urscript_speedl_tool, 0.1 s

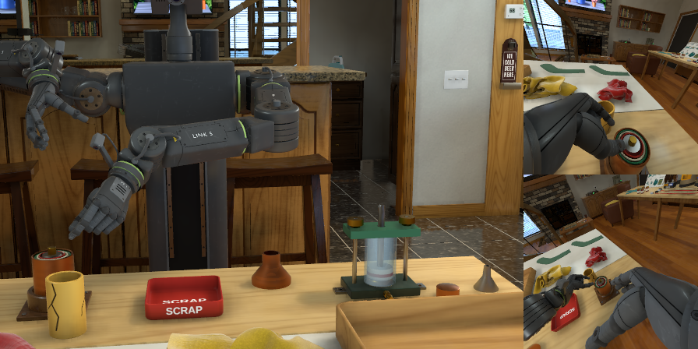R -386 157 1304, 73 62 -29, -57 31 -76, 81, tips 13 -10 103, 18 89 104, 3 90 105, -11 90 102, -24 88 86. L -322 308 1109, -70 70 -16, -26 -3 96, 17, tips 13 -18 104, 13 -56 105, 6 -37 55, -9 -34 50, -19 -34 44. Base. Camera 447, 0 19 98, 100 1 0

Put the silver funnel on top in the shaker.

speedl(in_tool([0.002, -0.002, 0.002, 0.00, 0.00, 0.00]), a=5) # right
rq_move(0) # right
set_thumb([0.000, 0.000, 0.000]) # right
set_index([0.000, 0.000, 0.000]) # right
set_middle([0.000, 0.000, 0.000]) # right
set_ring([0.000, 0.000, 0.000]) # right
set_little([0.000, 0.000, 0.000]) # right
speedl(in_tool([-0.130, -0.045, -0.250, 0.28, 0.02, -0.27]), a=5) # left
rq_move(205) # left
set_thumb([0.000, 0.000, 0.000]) # left
set_index([0.000, 0.000, 0.000]) # left
set_middle([0.000, 0.003, 0.035]) # left
set_ring([0.000, 0.000, 0.000]) # left
set_little([0.010, 0.005, 0.028]) # left
set_base([0.000, 0.000, 0.00])
